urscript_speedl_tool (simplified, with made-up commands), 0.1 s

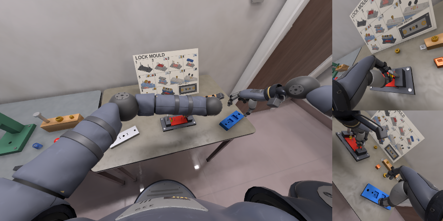R 360 424 360, 0 100 0, -57 0 82, 70, tips 15 4 125, 24 89 126, 6 89 126, -10 40 66, -21 40 59. L 110 496 377, -3 100 7, 63 7 -78, 0, tips 14 -39 125, 25 -56 126, 6 -53 124, -10 -43 56, -22 -41 51. Camera 565, 0 77 63, 100 0 0

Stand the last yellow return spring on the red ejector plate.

right: speedl(in_tool([0.000, 0.000, 0.000, 0.00, 0.00, 0.00]), a=5)
right: rq_move(69)
right: set_thumb([0.000, 0.000, 0.000])
right: set_index([0.000, 0.000, 0.000])
right: set_middle([0.000, 0.000, 0.000])
right: set_ring([0.000, 0.000, 0.000])
right: set_little([0.000, 0.000, 0.000])
left: speedl(in_tool([0.000, -0.001, 0.025, 0.00, 0.00, 0.00]), a=5)
left: rq_move(255)
left: set_thumb([0.000, 0.000, 0.000])
left: set_index([0.000, 0.000, 0.000])
left: set_middle([0.000, 0.000, 0.000])
left: set_ring([0.000, 0.000, 0.000])
left: set_little([0.000, 0.000, 0.000])
